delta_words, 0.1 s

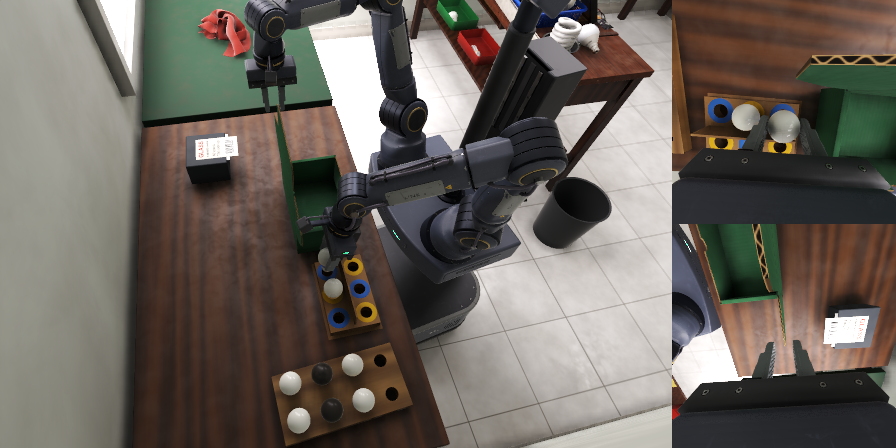R -118 704 821, 1 100 0, -98 1 -21, 25. L 22 848 477, -20 98 -5, -23 1 97, 44. Camera 944, 4 83 56, 100 -5 0

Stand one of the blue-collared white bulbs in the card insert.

R right 0 L down 7 near 1 close 2
